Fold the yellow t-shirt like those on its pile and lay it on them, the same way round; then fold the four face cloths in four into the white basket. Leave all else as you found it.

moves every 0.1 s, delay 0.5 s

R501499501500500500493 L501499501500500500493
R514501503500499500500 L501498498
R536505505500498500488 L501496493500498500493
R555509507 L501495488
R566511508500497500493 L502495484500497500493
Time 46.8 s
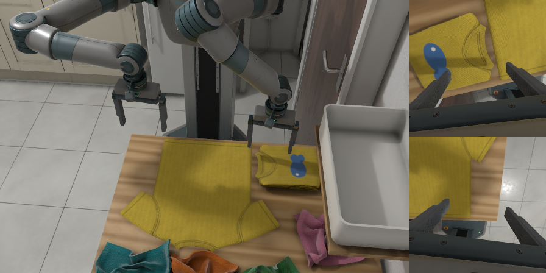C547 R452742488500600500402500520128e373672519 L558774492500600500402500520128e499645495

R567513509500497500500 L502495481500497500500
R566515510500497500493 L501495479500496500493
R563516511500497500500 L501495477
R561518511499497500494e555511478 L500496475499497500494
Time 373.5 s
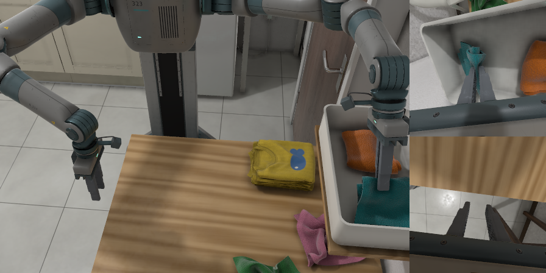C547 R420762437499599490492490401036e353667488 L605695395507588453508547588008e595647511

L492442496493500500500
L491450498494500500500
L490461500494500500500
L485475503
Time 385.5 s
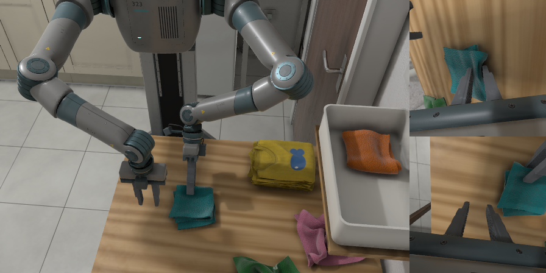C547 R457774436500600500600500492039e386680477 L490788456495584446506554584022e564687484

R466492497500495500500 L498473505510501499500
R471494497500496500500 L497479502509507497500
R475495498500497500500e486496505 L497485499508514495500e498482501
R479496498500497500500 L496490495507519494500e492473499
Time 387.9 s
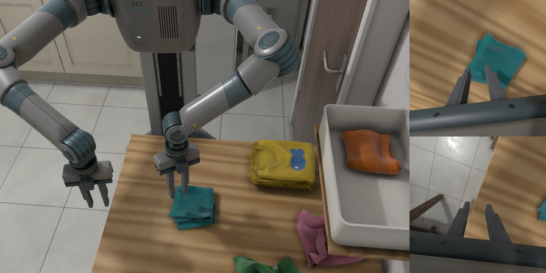C547 R421767431500600501599500510036e359675484 L480773443497599487590508542033e550662480

R498499501500498500500 L494508492503524497500e482514495
L493509492504524497500e480516495
L494509493504523498500e483516496
R500499501500499500500 L495507496502517499500e488514497
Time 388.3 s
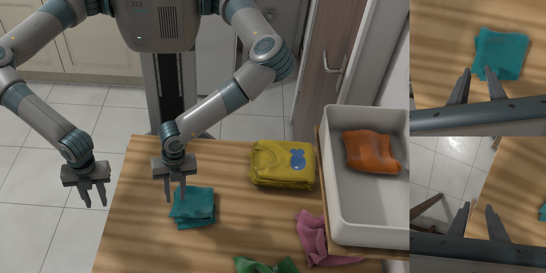C547 R419767430500600500599500512036e358675485 L478775440497600493599504516033e547666478

R500499501
L499501500500504500500
hold
hold
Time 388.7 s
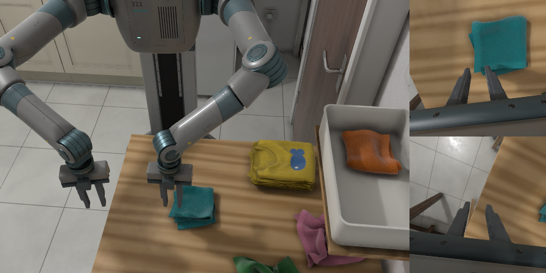C547 R419767430500600500599500514036e357675485 L476778436499600497599501490033e542670477

L501499501
hold
hold
R501499501 L502499501
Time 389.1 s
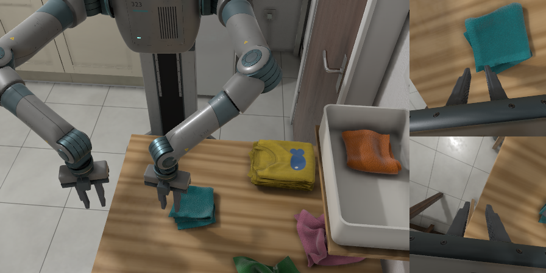C547 R418767430501600500599499515036e357675485 L475780435500600500597500475033e539673476

hold
hold
R501499501
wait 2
L502512505499500497500
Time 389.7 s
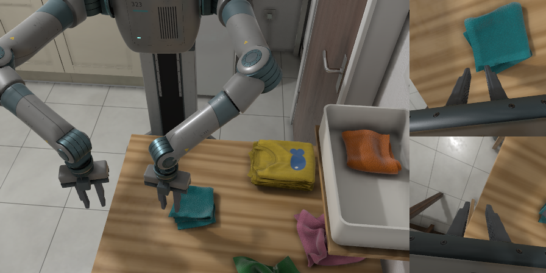C547 R418767430501600500599499515036e357675485 L475780435500600500597500475033e539673476

L504524507498500495500
L503530508499500495500
L502525504499500497500
L501518502e492513499
L501512501499500499495e492508499
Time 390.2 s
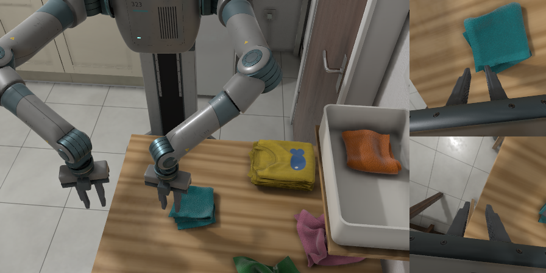C547 R419767430501600500599499515036e357675485 L475780435500600500597500475033e539673476

L503507501
L505504501500500500493
L506502500500500500500
L506502500500500500493
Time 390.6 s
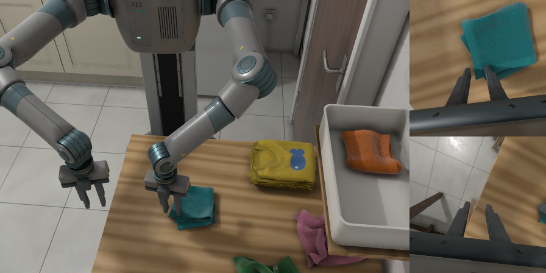C547 R419767430501600500599499515036e357675485 L476789437505600499597495475033e536678476

R501499501 L506502500
L505502500500500500496
L506502500
L506502501500500500497
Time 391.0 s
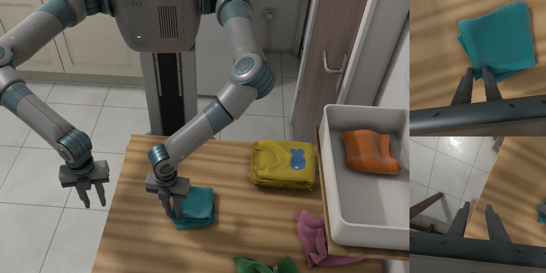C547 R419767430501600500599499515036e358675485 L477791436505600498597494475022e535678475

hold
L504502501500500499500
L504502501
hold
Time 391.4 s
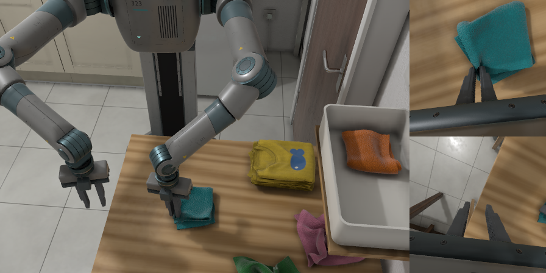C547 R419767430501600500599499515036e358675485 L478791436506600498597494475011e536678476

hold
hold
hold
R500499502500504500500 L502492501501499502500
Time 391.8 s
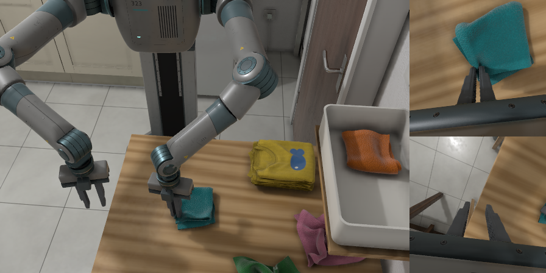C547 R419767430501600500599499515036e357675485 L479791436506600498597494475008e537678476

R499498503500508500500 L502481501501498504500
R498498505500511500500 L501471501501497505500
R497497508500513500500 L500464500501496506495e515482503
R496496511500516500500 L498460499499493505500
R495496514500519500500 L495457497498490505500
R495496517500521500500 L491454494497488505500
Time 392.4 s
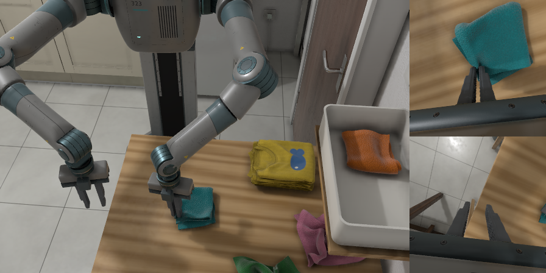C547 R418767430501600500599499513036e357675485 L479790436506600498597494475007e537678476

R496496520500522500500 L489452492496487505500e505474504
R496496523500523500500 L487450489496486505500e499473503
R496496525500523500500 L484448488496486504500e495473503
R497496526501523500500e490493506 L482449487496486504500e492474503
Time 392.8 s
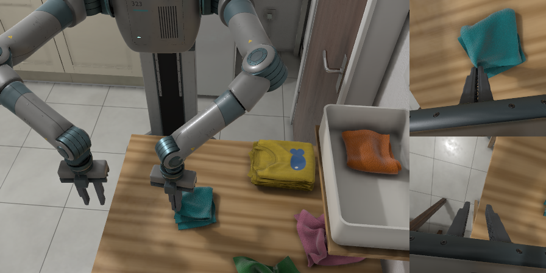C547 R418767433501600500600499497036e355674486 L479779435500600499598500480003e543672477

R498496526501523500500 L482450487496486504500e492477503
R499496525501523500500 L482451486496485505500e493477504
R500496524501523501500 L482451486497485506500e494480504
R501496523500522501500 L481452486497485507500e492481503
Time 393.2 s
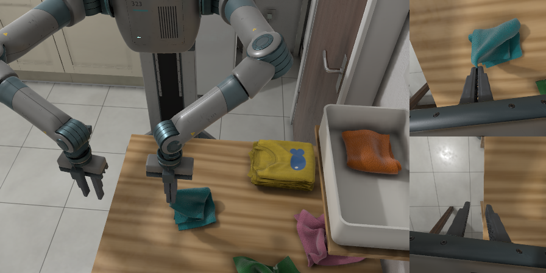C547 R416766439501600500596499473036e351673488 L476764432495600494600505495003e545663478

R501497524500522500500 L480452485497485507500e490482503
R502498524500521500500 L479453484498485508500e488482503
R502498524501521500500 L478453483498485507500e485484503
R503497523501521500500 L477454482498485508500e484486502
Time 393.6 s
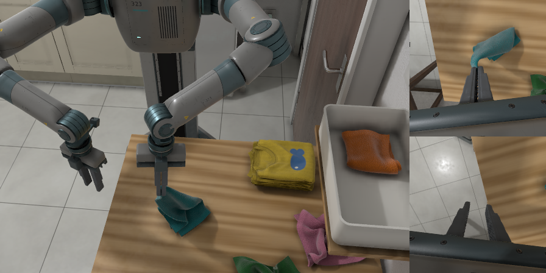C547 R415765447501600500586499449036e347670491 L469747427492599488599510510003e543654480

R503497522501522500500 L478456482497484507500
R504497522500522500500 L478459482497484507500
R504498521500522500500 L478461481497485507500
R504499520500522500500 L478464481498486508500
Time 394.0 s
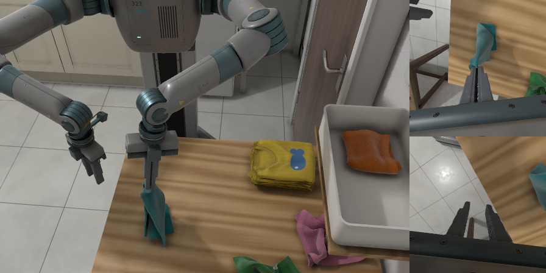C547 R415764454500600500571500429036e344669492 L463732422486598484595518526003e541647481

R504499519500522500500 L479468480498487509500
R504499518500523500500 L480470480498488509500e481498499
R505499517501523500500 L479471479498489509500e480498500
R504499517501523500500 L480472479498489509500e478500498
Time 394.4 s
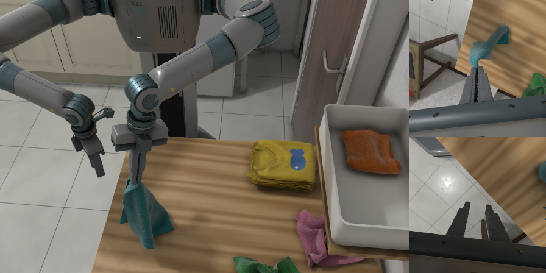C547 R416763461500600500552500414036e342668494 L456718416482596478587526542003e536642482

R504499516501523500500 L479473478499489510500e478502498
R504499516500523500500 L480476477499488510500
R504499514500522500500 L481479478499489509500
R503499510500516500500 L486485485498492507500
